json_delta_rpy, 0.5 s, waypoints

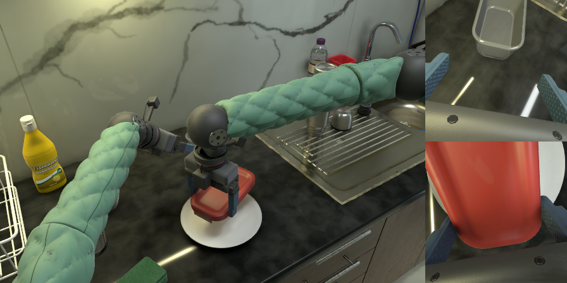R 714 259 85, 1 -2 -100, -91 -41 0, 97. L 954 229 97, 31 -72 -62, -92 -39 0, 110. Camera 205 543 670, 71 -40 -58, -51 -86 -3

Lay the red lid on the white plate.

{"right": {"position": {"x": -11.6, "y": 13.3, "z": -30.8}, "rotation": {"roll": 0.1, "pitch": 0.1, "yaw": 0.0}, "grip": 0.79}, "left": {"position": {"x": -0.1, "y": 0.5, "z": -0.1}, "rotation": {"roll": 0.1, "pitch": -0.2, "yaw": 0.1}}}
